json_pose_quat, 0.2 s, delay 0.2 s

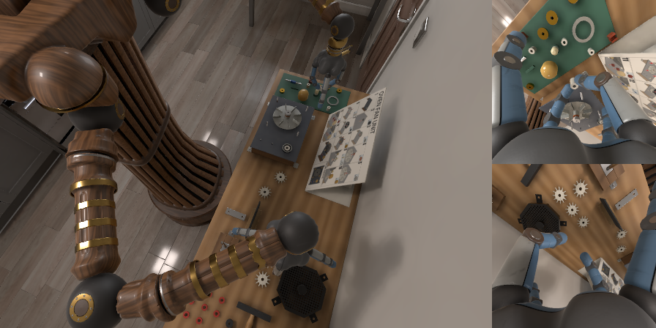R 632 -436 1136, 0 0 -100, 10 99 0, 44, tips 0 -32 179, 146 0 157, 0 32 179, -146 0 157. L 704 309 1017, 1 -10 -100, 100 2 1, 10, tips 0 15 178, 116 0 177, 0 -15 178, -116 0 177. Base. Camera 559 -538 1938, -11 39 -91, 98 22 -2
{"right": {"position": [0.632, -0.436, 1.136], "rotation": [0.001, 0.050, 0.999, 0.001], "gripper": 0.044, "thumb": [0.000, -0.032, 0.179], "index": [0.146, 0.000, 0.157], "middle": [0.000, 0.032, 0.179], "ring": [-0.146, 0.000, 0.157]}, "left": {"position": [0.704, 0.309, 1.017], "rotation": [0.037, 0.701, 0.712, -0.031], "gripper": 0.010, "thumb": [0.000, 0.015, 0.178], "index": [0.116, 0.000, 0.177], "middle": [0.000, -0.015, 0.178], "ring": [-0.116, 0.000, 0.177]}, "base": [0.000, 0.000, 0.000]}

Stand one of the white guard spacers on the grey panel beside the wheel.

{"right": {"thumb": [0.000, -0.031, 0.179], "middle": [0.000, 0.031, 0.179]}, "left": {"position": [0.663, 0.228, 1.016], "rotation": [0.031, 0.771, 0.635, -0.040], "gripper": 0.000, "thumb": [0.000, 0.006, 0.173], "index": [0.116, 0.000, 0.178], "middle": [0.000, -0.001, 0.170]}, "base": [0.000, 0.000, 0.001]}
